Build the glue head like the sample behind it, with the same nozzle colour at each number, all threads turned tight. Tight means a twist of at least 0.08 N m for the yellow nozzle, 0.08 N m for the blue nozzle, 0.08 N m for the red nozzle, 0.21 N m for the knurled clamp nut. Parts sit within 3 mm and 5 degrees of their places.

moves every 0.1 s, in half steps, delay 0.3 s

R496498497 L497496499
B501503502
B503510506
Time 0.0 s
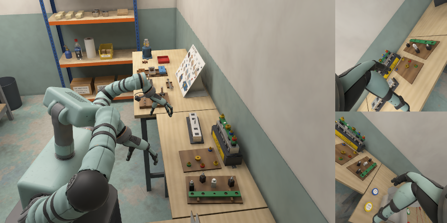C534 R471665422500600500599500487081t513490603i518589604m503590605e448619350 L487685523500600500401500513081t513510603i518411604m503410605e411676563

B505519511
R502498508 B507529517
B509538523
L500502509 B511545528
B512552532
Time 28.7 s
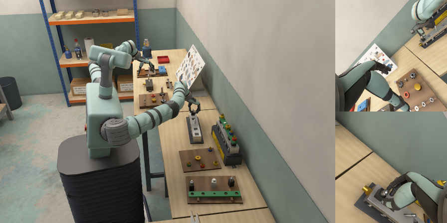C534 R538729596493600503599507492019t513522604i518557605m503550604e499678523 L461685650500600500404500474081t513510603i518411604m503410605e375676657

R509494388496504495500
R509498388497506499500
R509500388
R509500386499504503500
R509500386499506503500
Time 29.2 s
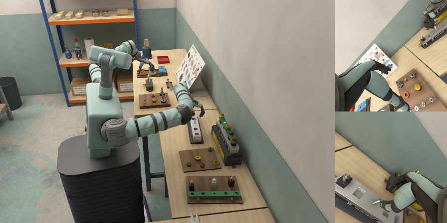C534 R540721571501600501599499488033t512517604i518563605m503561605e513670498 L462685650500600500404500474081t513510603i518411604m503410605e376676657

R509502388
R510502389498504501500
R509502388498506501500
R509500388498506501500
R509502388498504501500
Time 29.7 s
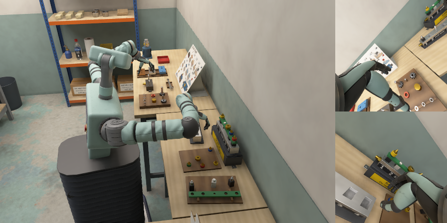C534 R543722540500600501599500484033t512517604i518563606m503561605e517668469 L461685650500600500404500474081t513510603i518411604m503410605e376676657

R509502388498504501500
R509500388498506501500
R510500389
R510500389500504500500
R510500389500506500500
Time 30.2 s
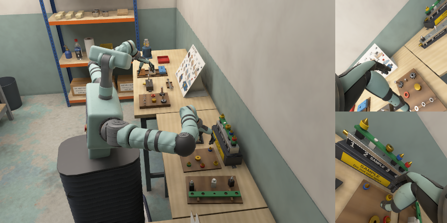C534 R546723510500600500598500480033t512517604i518563606m503561605e509667441 L461685650500600500404500474081t513510603i518411604m503410605e375676657

R510500389
R508502390500504500500
R508504395500504500500
R507508411500504500500
R505512434
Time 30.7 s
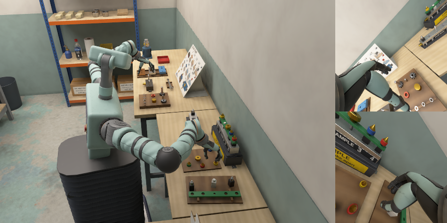C534 R549724480500600500597500476033t512517604i518563606m503561605e492665419 L461685650500600500404500474081t513510603i518411604m503410605e376676657

R503516463
R499518487
R497512499
R499504503
hold
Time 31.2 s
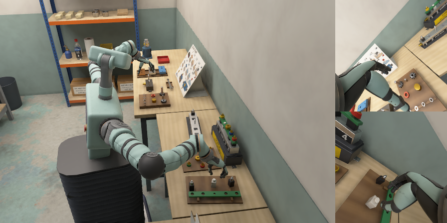C534 R550727459500600501597500474033t512517604i518563606m503561605e480662411 L461684650500600500404500474081t513510603i518411604m503410605e376676657

hold
hold
R499498498
R497502499
R492518497500502500500
R487534495500504500500
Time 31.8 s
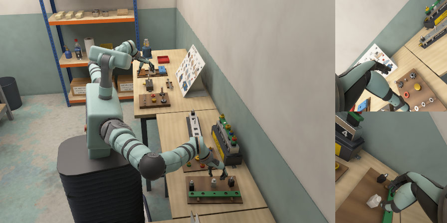C534 R550729459500600501596500474033t512517604i518563606m503561605e481663411 L461684650500600500404500474081t513510603i518411604m503410605e376676657

R489540496
R493538499
R497524499
R499508498
hold
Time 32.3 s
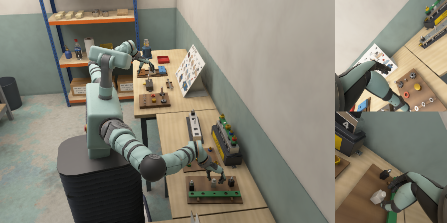C534 R549736458500600501596500472033t512517604i518563606m503561605e481665411 L461685650500600500404500474081t513510603i518411604m503410605e376676657

R497498499
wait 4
R498496501
R499496503
hold
hold
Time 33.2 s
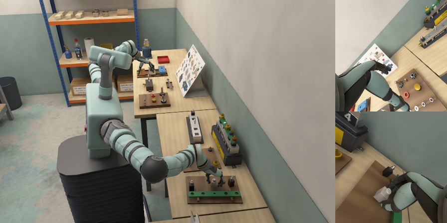C534 R549740458500600501596500472033t512517604i518563606m503561605e482666411 L461685650500600500404500474081t513510603i518411604m503410605e376676657

hold
Rt500506501i500494500m500495501
Rt500510501i500489500m500490501
Rt501506499i500496499m500499500
Rt500502500i500498500m500498500
Rt500503499i500498499m500498499
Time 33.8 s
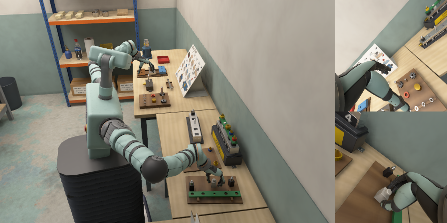C534 R549739459500600501596500472028t512519605i518560606m503559605e482667411 L461685650500600500404500474081t513510603i518411604m503410605e376676657

Rt501511497i500491498m500494498
Rt502519494i499487496m500492497
Rt502522492i499485495m500493497
R498490505t503520493i499484495m500495499
R496474520
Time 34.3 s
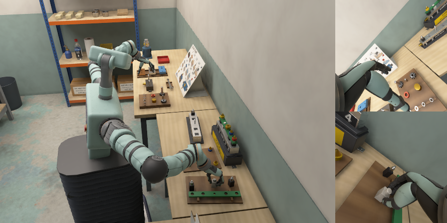C534 R549739459500600501596500472016t512525604i518555605m503552604e482667411 L461685650500600500404500474081t513510603i518411604m503410605e376676657

R494464545500498500500t505517494i499483494
R492464572500496500500t505516494
R491468590500494500500t505514495i498485495m500501500e552506540
R490472597500492500500t505513496i498486496
R489476600500492500500t505511496i499487496m500502500
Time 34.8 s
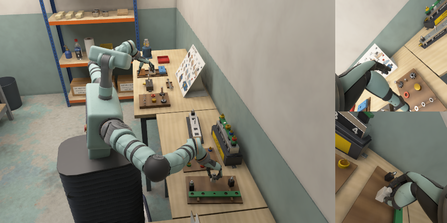C534 R548734466500600501596500473010t511528603i519556606m503547603e484666412 L461684650500600500404500474081t513510603i518411604m503410605e376676657

R487476601500492500500t505511497i499487496m500502501
R489476600500494500500t504510497
R488478598500494500500t503512496i499485495
R488478598502492499500
R489478600502492499500t503514495i499484495m500498499
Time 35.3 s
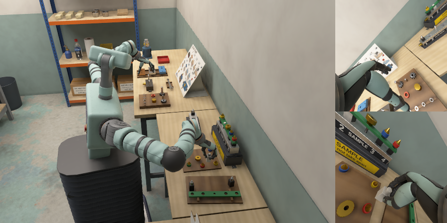C534 R546728494500600500598500480012t513527604i518556606m503549603e499669426 L462685650500600500404500474081t513510603i518411604m503410605e376676657

R489478600500494500500t503515495
R488478598500494500500
R488478598502492499500
R490478597502492499500
R489478595502494499500
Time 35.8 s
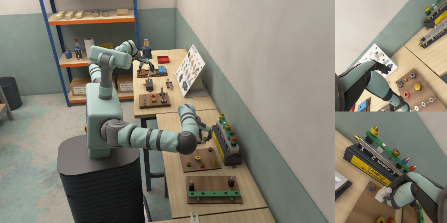C534 R543722522500600500599500486012t513527604i517556606m503547603e512669448 L461685650500600500404500473081t513510603i518411604m503410605e375676657

R488478598502494499500
R488478598502492499500
R490476597502492499500
R490478597502492499500
R488482598502492499500t503514496
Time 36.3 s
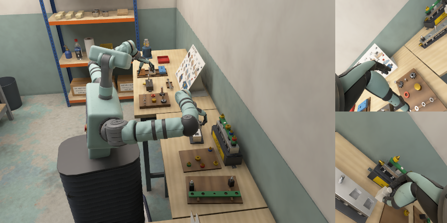C534 R541717550500600500600500492012t513527604i517556606m503547603e517667474 L461685650500600500404500473081t513510603i518411604m503410605e375676657

R489494595502492499500
R490514593502494499500
R494532571502494499500t503514496i500486496m500500501
R495546537t503512496i500487496m500501501
R498546510504496498500t502511497i500488497
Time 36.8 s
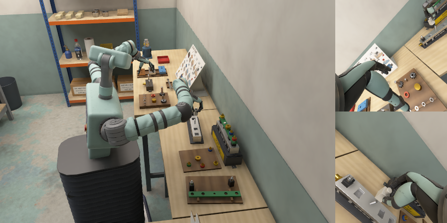C534 R538714577500600499600500499012t512527604i517556606m503547603e512667500 L461685650500600500404500474081t513510603i518411604m503410605e376676657

R499534498t502509498i499489497m500502501
R500518496t502507498i499490497
R498508496t502506498i499491497
R498502496t502505499i499492498m500502500
hold
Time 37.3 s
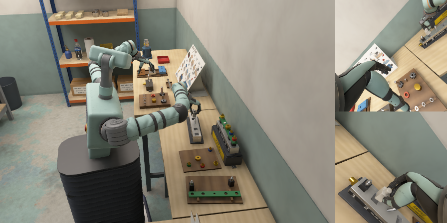C534 R538725585500600500600500502013t512526605i518555606m503548604e508675509 L462685650500600500404500474081t513510603i518411604m503410605e376676657

Rt502509498i499491498m501500500
Rt502512497i500490497m500499500
hold
Rm500499500
Rt502510498
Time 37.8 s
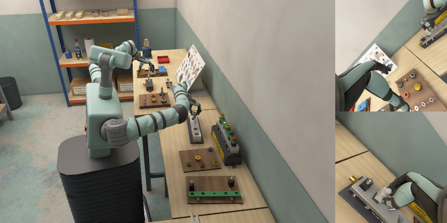C534 R538726585500600501600500502015t513525605i517554606m504550604e508676509 L461685650500600500404500474081t513510603i518411604m503410605e376676657

Rt502508498i499492498
Rt502507498m500501500
R498496496t502506498i499494498
Rt501505499
hold
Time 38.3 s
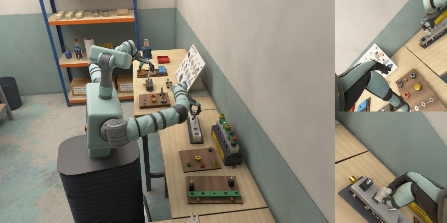C534 R538726585500600501600500502014t512525605i518555606m504549604e508676509 L461685650500600500404500474081t513510603i518411604m503410605e376676657

Rt502510498i500492498m500499500
Rt502514496i500490497m500498499
R498498496500502500500t502513496
R499502494503508501500t502511497i499491498
R503506492506514504500t502509498m500501501
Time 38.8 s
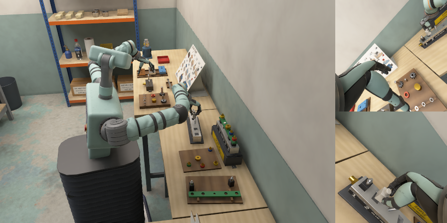C534 R538726585500600501600500502015t513525605i518554606m504550604e509676509 L461685650500600500404500474081t513510603i518411604m503410605e376676657

R501508493509510505500t502508498
R500506496508504503500t502507498i499491497
R500502496508502503500t502506499i500493498m500501500
R498500496508500503500t502505499
R498498496505500502500t502505499i500494498m500501500
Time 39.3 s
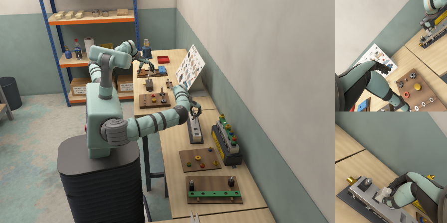C534 R538728585498600505600502495014t512526605i518555606m504549604e509677508 L461685650500600500404500474081t513510603i518411604m503410605e376676657

R498498496
hold
Rt501508498i499493498
Rt501510497i499492498m500499500
Rt501511497
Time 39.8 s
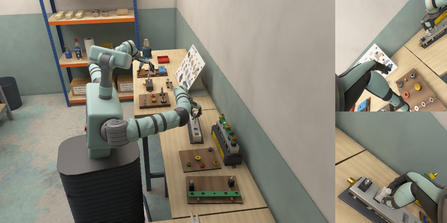C534 R538729584496599510600504495015t513524605i518554605m504550604e510678506 L461685650500600500404500474081t513510603i518411604m503410605e376676657

Rt502512497i500491498
R497500499t502511497i500490497m500499499
R497502499t502510497
R498504496t502509498i499491498
R498506496m500500501
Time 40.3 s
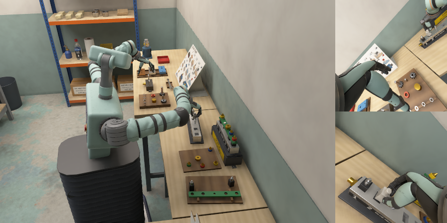C534 R538729585496599510600504495014t512526605i518555606m504549604e510678506 L461685650500600500404500474081t513510603i518411604m503410605e376676657

R499508498500498500500t503511497i499490497
R499496498500500500500
hold
Rt502510497i500490497m500500499
hold
